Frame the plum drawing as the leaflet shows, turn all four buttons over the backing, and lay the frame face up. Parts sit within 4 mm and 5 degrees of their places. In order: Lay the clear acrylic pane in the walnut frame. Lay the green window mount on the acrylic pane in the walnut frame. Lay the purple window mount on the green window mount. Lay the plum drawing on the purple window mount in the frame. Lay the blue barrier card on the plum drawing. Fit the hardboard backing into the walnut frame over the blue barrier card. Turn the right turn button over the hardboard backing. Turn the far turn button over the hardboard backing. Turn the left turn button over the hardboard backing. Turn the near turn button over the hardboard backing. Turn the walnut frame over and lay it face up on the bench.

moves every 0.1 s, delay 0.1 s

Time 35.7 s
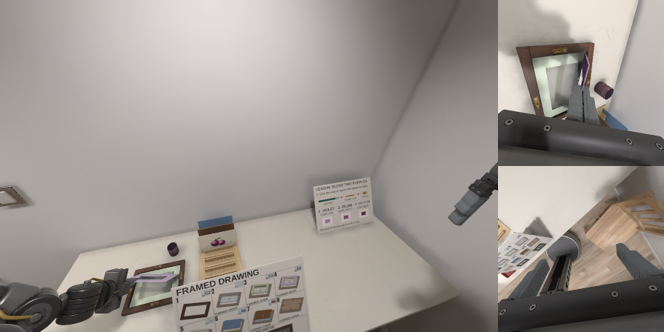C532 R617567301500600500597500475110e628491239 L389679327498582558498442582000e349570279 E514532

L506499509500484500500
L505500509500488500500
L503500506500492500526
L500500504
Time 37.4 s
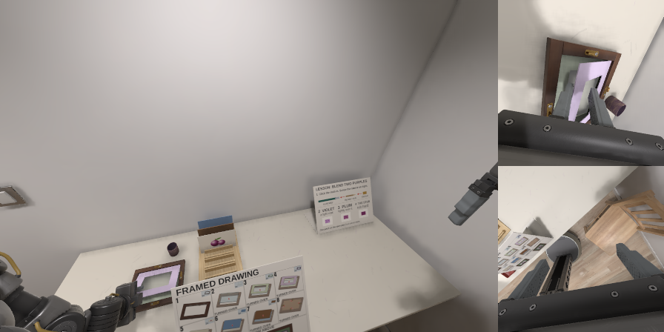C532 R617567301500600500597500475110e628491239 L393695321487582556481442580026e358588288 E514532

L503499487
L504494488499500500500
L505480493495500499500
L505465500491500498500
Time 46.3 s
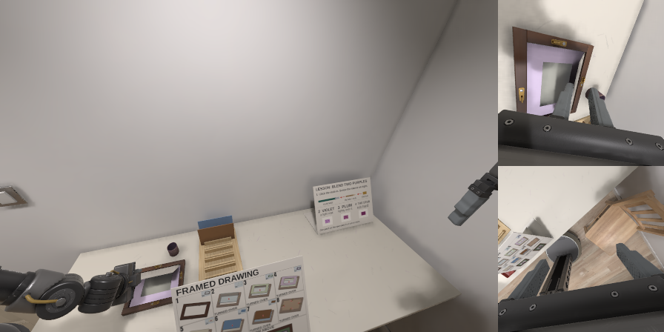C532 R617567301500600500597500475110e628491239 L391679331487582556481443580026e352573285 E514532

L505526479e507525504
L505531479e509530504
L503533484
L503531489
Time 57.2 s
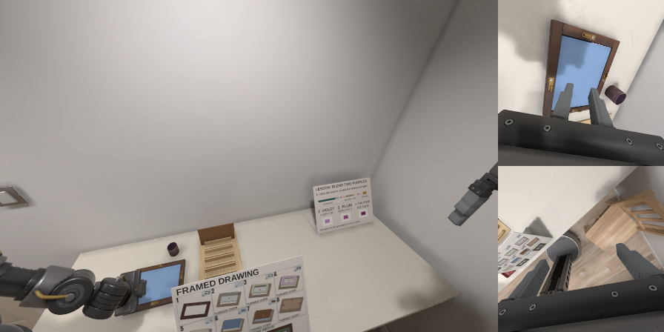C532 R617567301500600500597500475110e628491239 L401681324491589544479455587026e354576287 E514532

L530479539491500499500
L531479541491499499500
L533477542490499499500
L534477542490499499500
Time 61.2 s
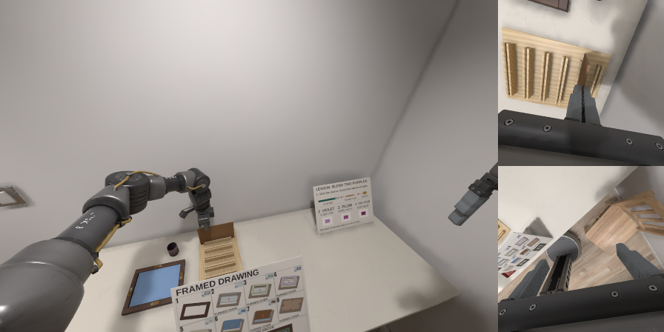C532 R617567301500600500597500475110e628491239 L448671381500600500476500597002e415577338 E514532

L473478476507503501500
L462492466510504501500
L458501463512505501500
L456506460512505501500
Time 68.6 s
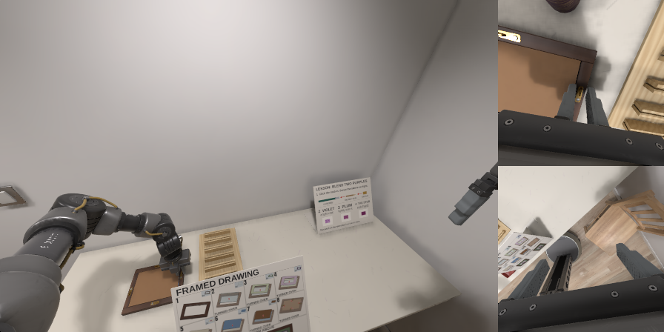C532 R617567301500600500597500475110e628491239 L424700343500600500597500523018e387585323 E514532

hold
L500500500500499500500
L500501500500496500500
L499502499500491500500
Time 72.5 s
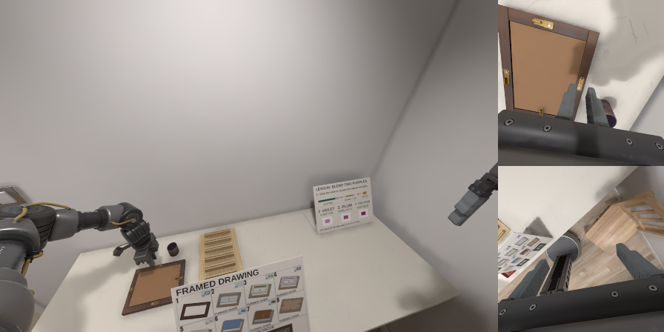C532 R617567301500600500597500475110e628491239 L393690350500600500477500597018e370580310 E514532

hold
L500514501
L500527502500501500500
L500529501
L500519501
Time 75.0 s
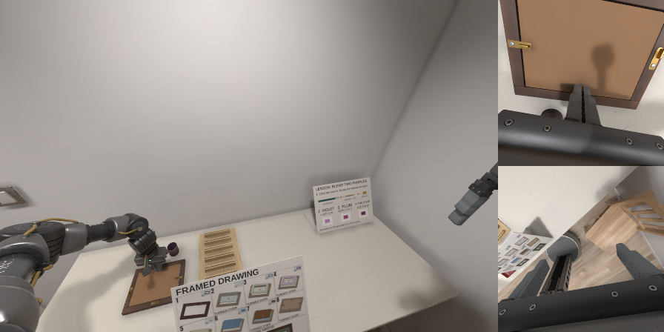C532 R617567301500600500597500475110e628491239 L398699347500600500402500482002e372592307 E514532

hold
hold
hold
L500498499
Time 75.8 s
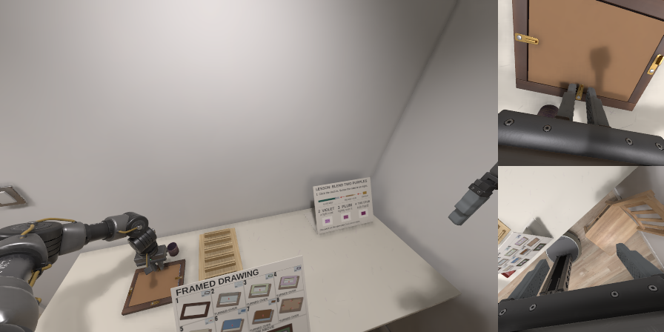C532 R617567301500600500597500475110e628491239 L398697347500600500402500478018e371590306 E514532

L488492487500550500500
L488493487500553500500
L489494486500552500500
L489494486500552500500
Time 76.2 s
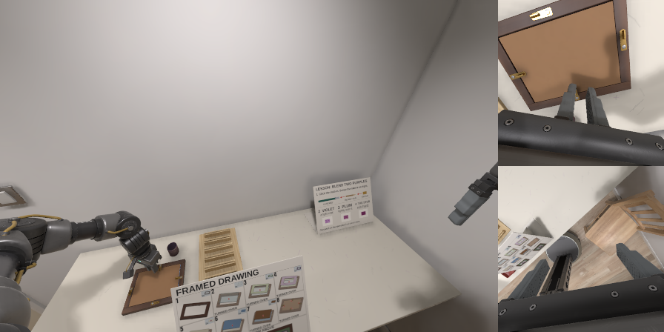C532 R617567301500600500597500475110e628491239 L394693343500600501406500535018e366584304 E514532

L489495486500553500500
L489496487500552500500
L489496486500552500500
L488497486500553501500
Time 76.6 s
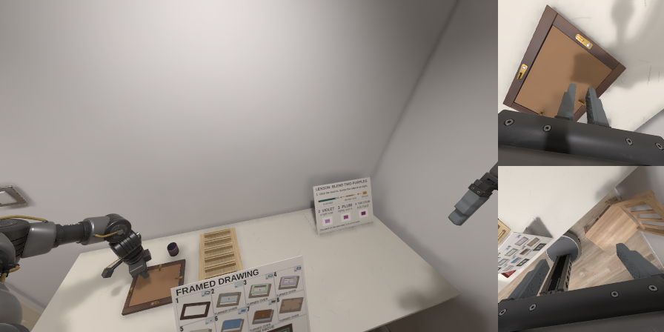C532 R617567301500600500597500475110e628491239 L390691338500600501450500586018e362581300 E514532

L488497487500553501500e492489492
L488497487500553500500e493489493
L489498487500552500500
L488499486500553500500
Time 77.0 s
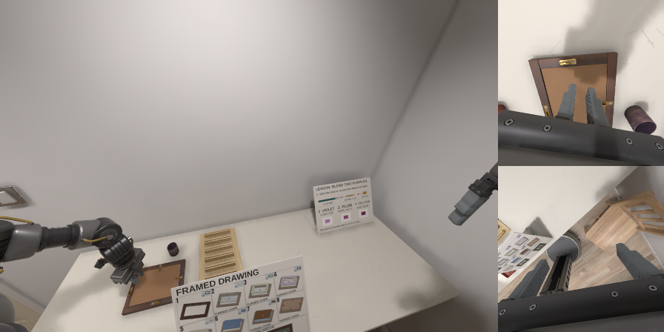C532 R617567301500600500597500475110e628491239 L386690332500600501517499599018e359577297 E514532

L489500486500553500500
L488499486500553500500
L489500486500552500500
L489500487500549501500
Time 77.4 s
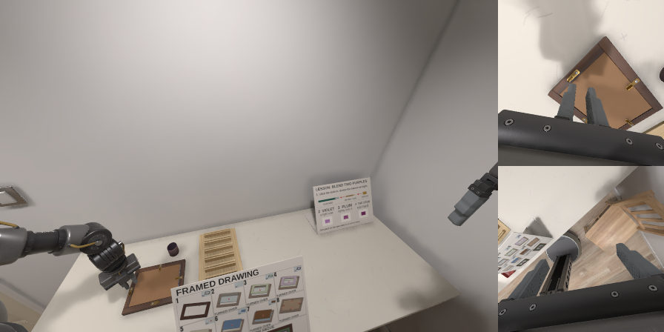C532 R617567301500600500597500475110e628491239 L381689327500600500577499564018e356574293 E514532

L493500492500533500500
L497500496500516500500
hold
hold
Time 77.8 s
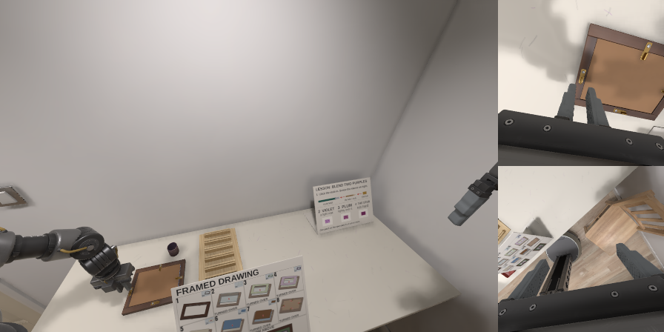C532 R617567301500600500597500475110e628491239 L378690324500600500597500523018e355573290 E514532

hold
L501514501
L501526502
L501529501
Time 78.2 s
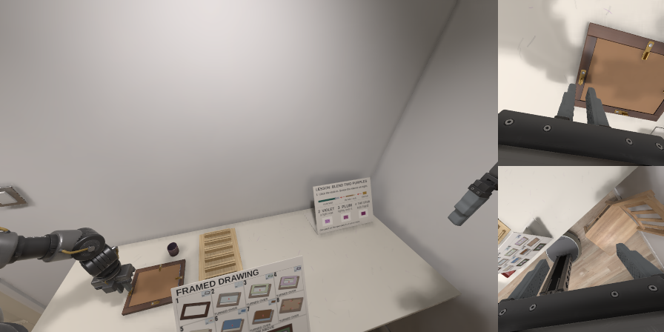C532 R617567301500600500597500475110e628491239 L378692324500600500597500523018e355574291 E514532

L500519501
L500510500
L500503500500500500482
hold
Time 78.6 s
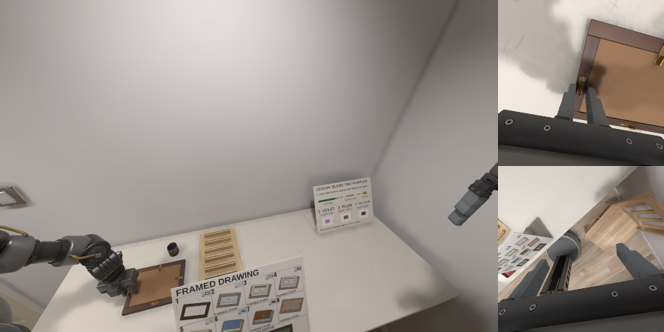C532 R617567301500600500597500475110e628491239 L379700324500600500597500523018e358579294 E514532

L500500500
hold
L500501500500499500500
L501502501500496500500
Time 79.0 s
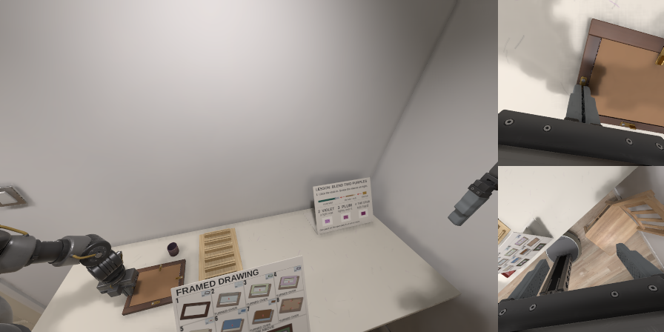C532 R617567301500600500597500475110e628491239 L378699324500600500597500523002e358579294 E514532

L501503501500491500500e502500504
L503503502500479500500
L505503503500466500500
L506504504500453500500
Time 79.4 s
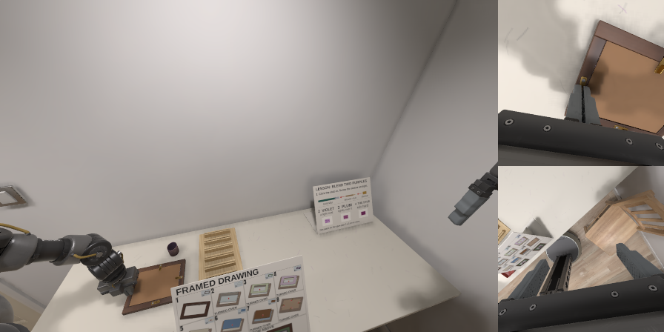C532 R617567301500600500597500475110e628491239 L379699325500600500592500539002e358579295 E514532

L506504506501446500500
L505504507501443500500
L504504508501442500500
L503504509500443500500
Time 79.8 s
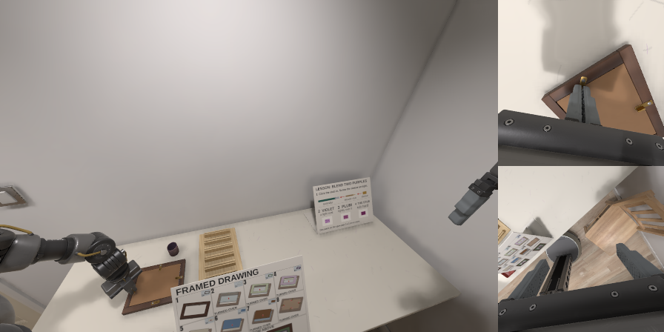C532 R617567301500600500597500475110e627491239 L381699326500600500546500589002e359581295 E514532

L501504509500447500500
L500504508500457500500e504504504
L500504506501470500500
L500504504501484500500
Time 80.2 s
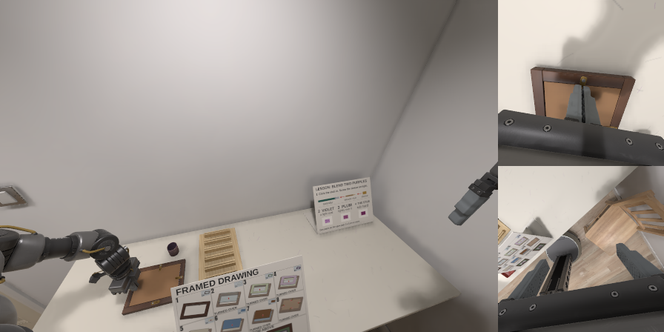C532 R617567301500600500597500475110e627491239 L381699329500600500485500599002e360583296 E514532

hold
L500502501
L500501501500500500500
L497501500500501500500
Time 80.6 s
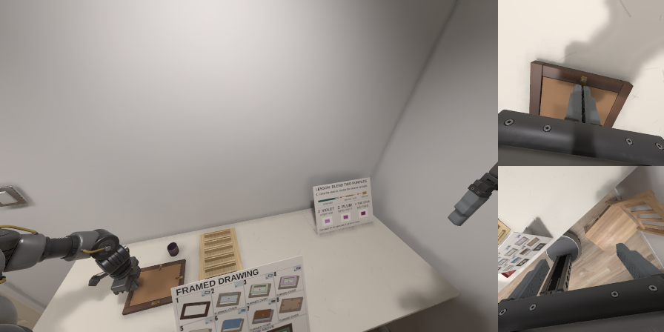C532 R617567301500600500597500475110e628491239 L381699329500600500477500597002e360583296 E514532

L493501499
L485501497
L478501495
L468501492
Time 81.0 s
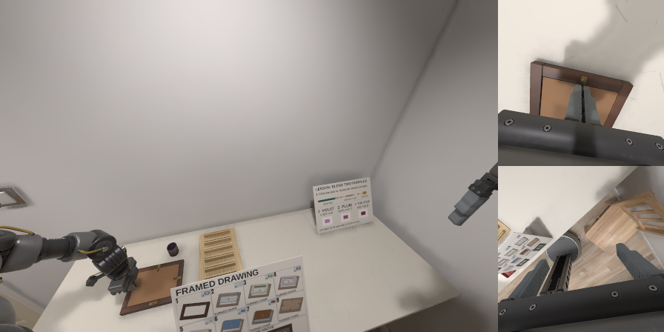C532 R617567301500600500597500475110e627491239 L378699329500600500478500597002e359582295 E514532

L459501490
L453501489
L450501488
L451501488
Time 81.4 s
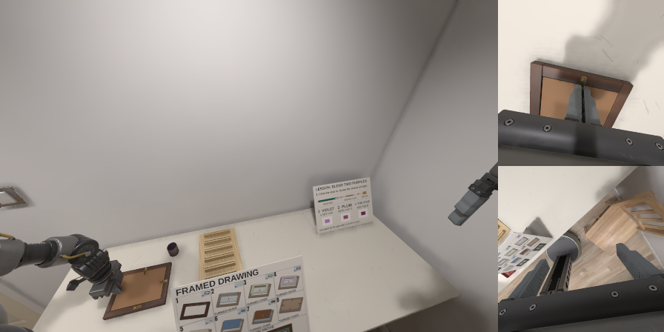C532 R617567301500600500597500475110e628491239 L364699325501600500478500597002e356579291 E514532

L454501489
L463501491
L471501493
L480501496
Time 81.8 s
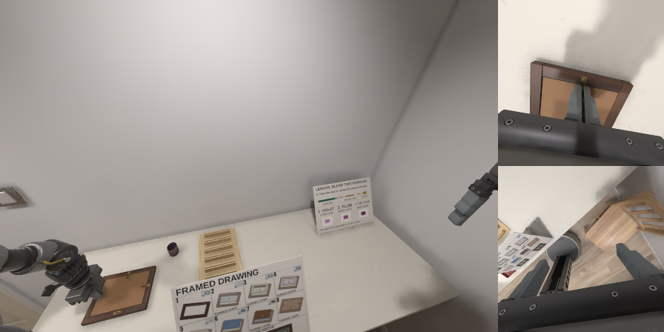C532 R617567301500600500597500475110e628491239 L348699321501600500478500597002e354578287 E514532

L486501497500500501516
hold
hold
hold
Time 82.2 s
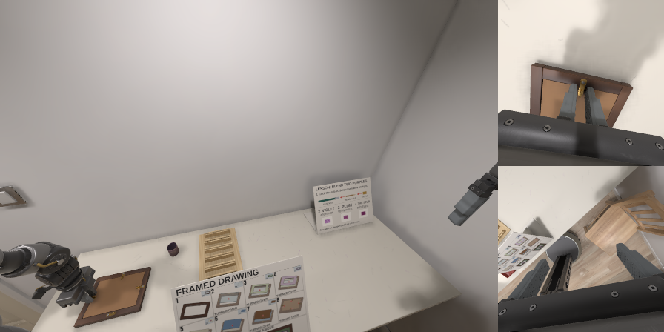C532 R617567301500600500597500475110e628491239 L343700320500600500478500597018e354578286 E514532

L501498501
L501490501
L503482499
L518479492
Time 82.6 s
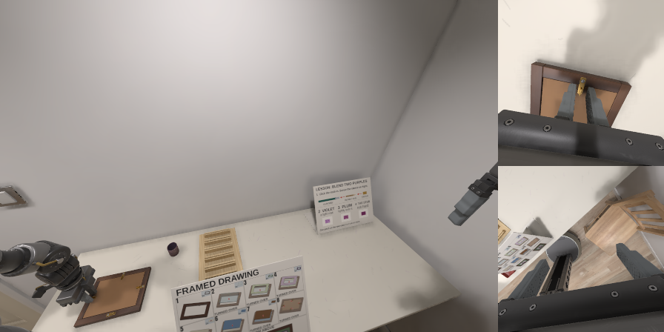C532 R617567301500600500597500475110e628491239 L343698320500600500478500597018e353577286 E514532

L536482485
L548486480
L551488479
L551492479
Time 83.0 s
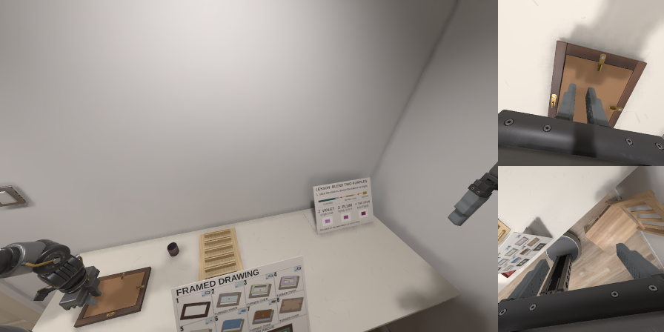C532 R617567301500600500597500475110e628491239 L357691315500600501478499597018e350570281 E514532

L548496480
L532498487
L514499494
hold
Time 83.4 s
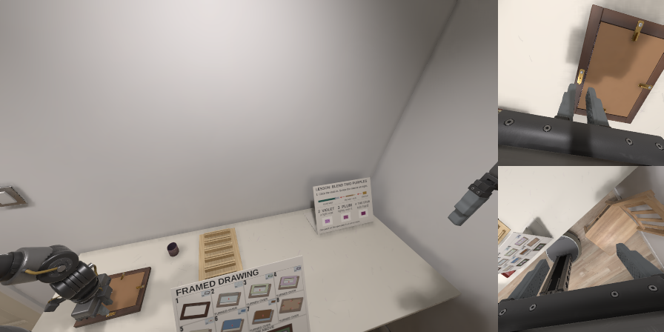C532 R617567301500600500597500475110e628491239 L372689308499600500478499597018e349569280 E514532

hold
hold
hold
L499515500
L498529499
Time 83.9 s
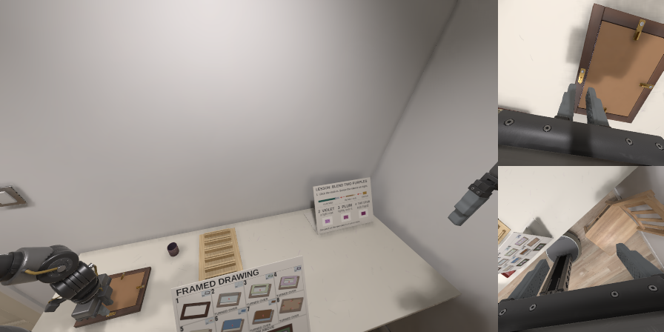C532 R617567301500600500597500475110e628491239 L372689308500600500478500597018e349569280 E514532

L498531498
L498520499e506512510
L499510500
L500504501500500500482
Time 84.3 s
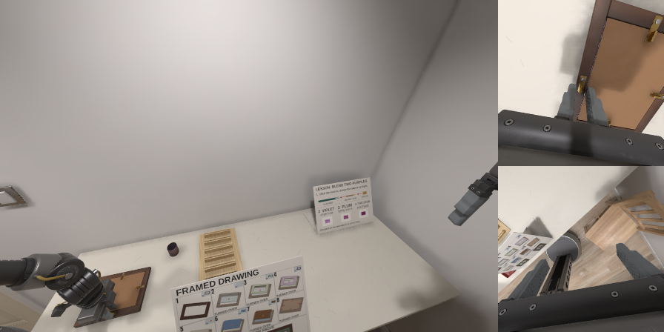C532 R617567301500600500597500475110e628491239 L372699308500600500478500597018e352575283 E514532

hold
hold
hold
hold
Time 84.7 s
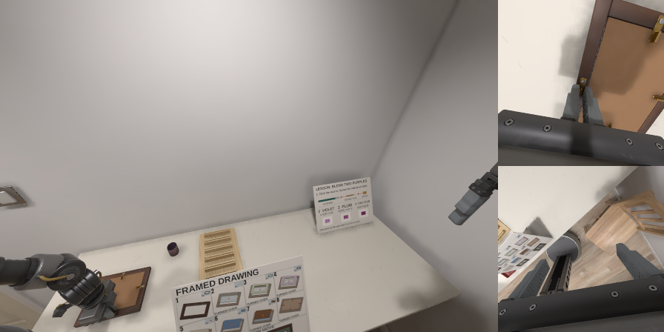C532 R617567301500600500597500475110e628491239 L371699308500600500478500597002e352575284 E514532

L500500500
L500500500500499500500
L500501501500496500500
L500502501500491500500
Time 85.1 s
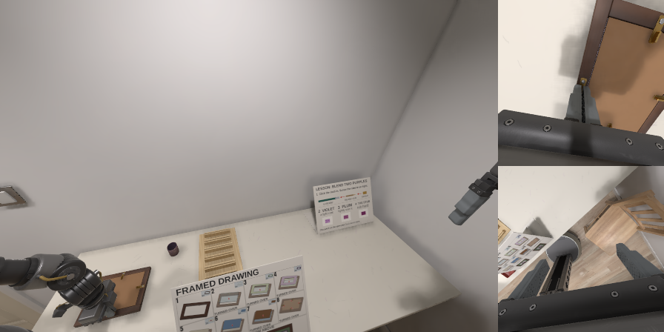C532 R617567301500600500597500475110e628491239 L372699308500600500477500597002e352575284 E514532

L499503503500479500500
L498503505500465500500
L496503506500453500500
L495503506500447500500
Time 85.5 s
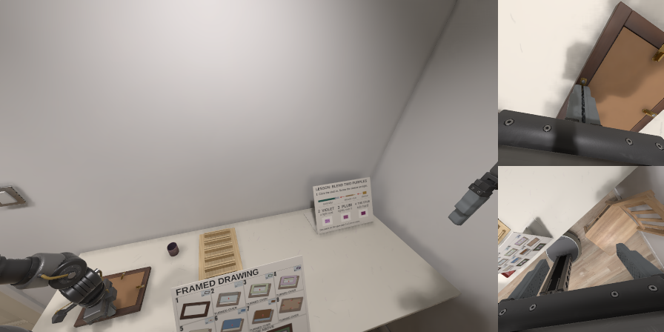C532 R617567301500600500597500475110e627491239 L371700310500600500448500585002e352576285 E514532

L493503506500444500500
L492503505500442500500
L491503504500444500500
L491503502500446501500
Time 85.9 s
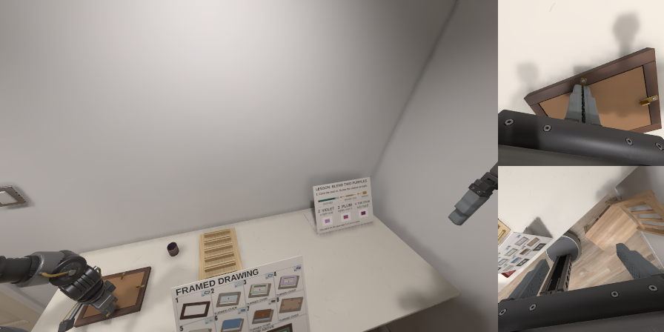C532 R617567301500600500597500475110e627491239 L369700311501600500404501530002e352576284 E514532

L492503501500457501500
L494503501500470501500
L495503501500484500500
L497503501500493500500
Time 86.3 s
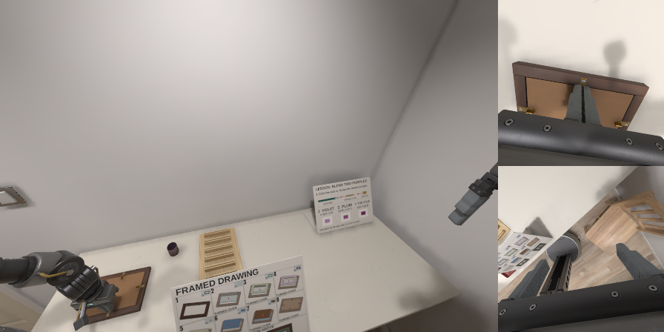C532 R617567301500600500597500475110e627491239 L367700311500600500402500479002e352576283 E514532

L497502501
L499501500500501500500
L500500497
L501500493
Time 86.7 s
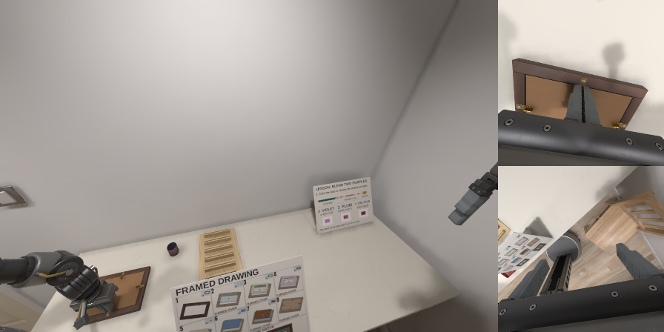C532 R617567301500600500597500475110e628491239 L366699311501600500403501477002e352576283 E514532

L502500486
L504500481
L506500473
L508500466
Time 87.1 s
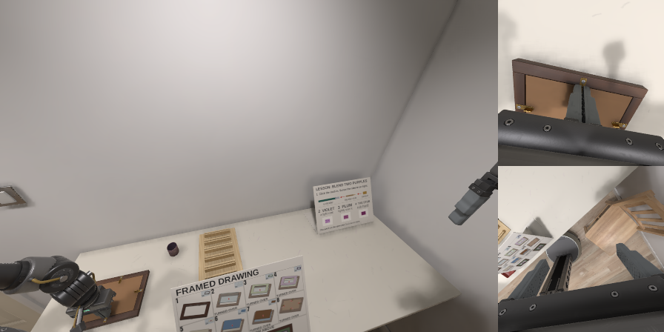C532 R617567301500600500597500475110e628491239 L368699306500600500403500478002e351575281 E514532

L510500457
L512500450
L513500442
L514500437
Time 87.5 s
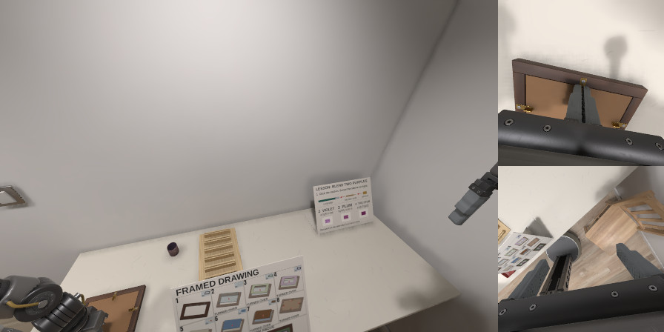C532 R617567301500600500597500475110e628491239 L371699289500600500403500478002e349572277 E514532

L515501435
L515501436
L515501438
L513501444499500500500
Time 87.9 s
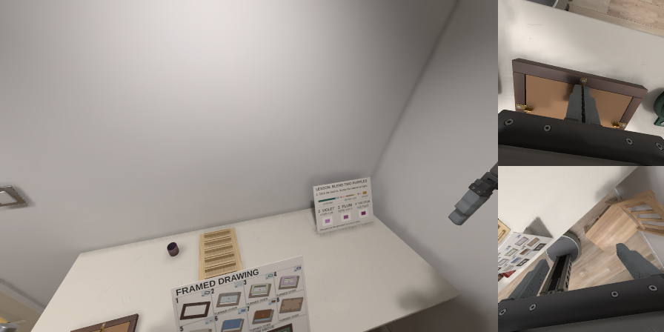C532 R617567301500600500597500475110e628491239 L377699265500600501403500478002e348572273 E514532

L511501451e502516497
L509500459
L507500470
L506500477
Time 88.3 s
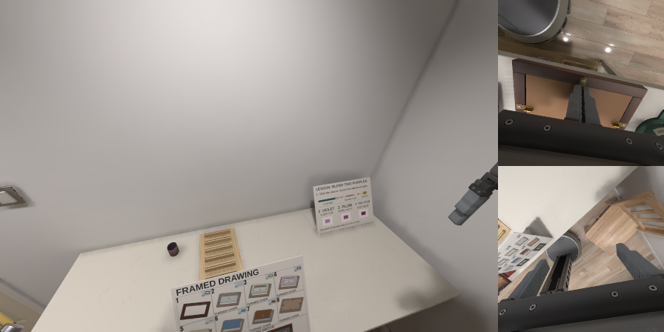C532 R617567301500600500597500475110e628491239 L381699247500600500403500478002e348578271 E514532

L505500483
L503500488500500500516
L501500493
hold
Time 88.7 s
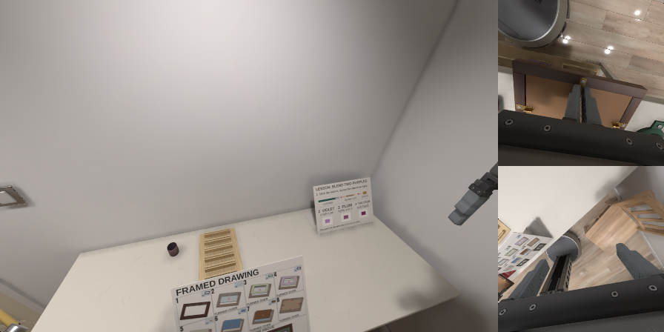C532 R617567301500600500597500475110e628491239 L382699241500600500403500478012e349582269 E514532

hold
L501498501
L500487502
L500476503
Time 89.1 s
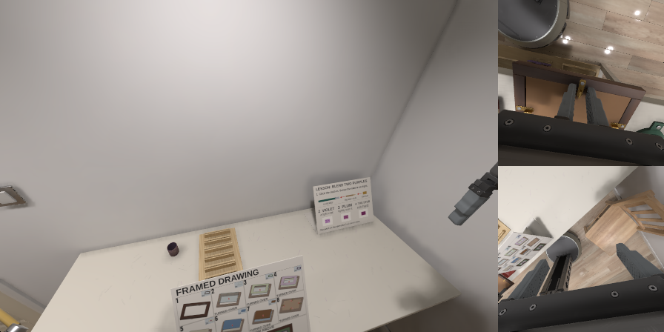C532 R617567301500600500597500475110e628491239 L383699241500600500403500478018e349582269 E514532

L499478503
hold
hold
L500500500
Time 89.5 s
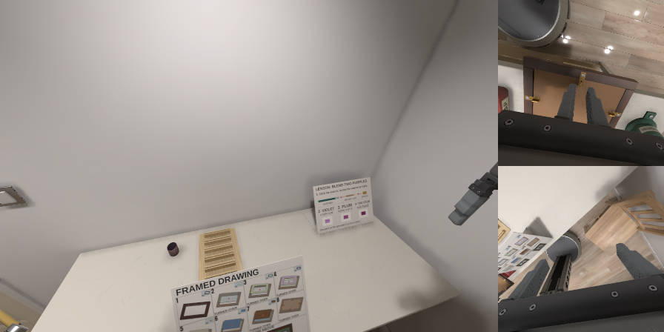C532 R617567301500600500597500475110e628491239 L382692242500600500403500478018e347576269 E514532

hold
B500500502
B500500509
B500500520
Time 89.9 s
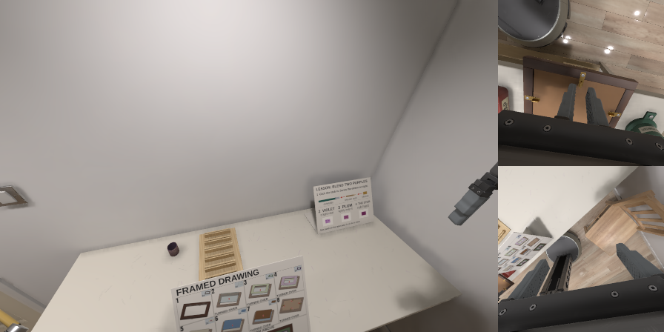C532 R617567301500600500597500475110e628491238 L382692242500600500403500478018e348576269 E514532

B500500531
R498500501 B500500541
L499501499 B500500550
B499500558
